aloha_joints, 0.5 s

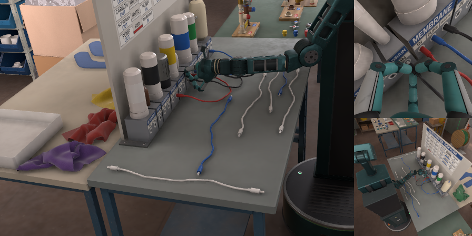R joints 68 24 69 105 27 47, 187 -614 42, -35 -70 -62, -31 71 -63, 10, tips 0 -12 136, 13 7 138, -12 7 137. Torso joints 661. Base. Camera 1779 -41 850, -80 -33 -50, -32 94 -12
[1.178, 0.421, 1.211, 1.836, 0.480, 0.815, 0.07, 0.000, -0.012, 0.136, 0.013, 0.007, 0.138, -0.012, 0.007, 0.137, 0.661, 0.000, 0.000, 0.000]

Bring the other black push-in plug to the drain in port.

[1.205, 0.375, 1.201, 1.449, 0.364, 1.190, 0.04, 0.000, -0.009, 0.136, -0.011, -0.007, 0.113, 0.011, -0.007, 0.111, 0.661, 0.000, 0.000, 0.000]
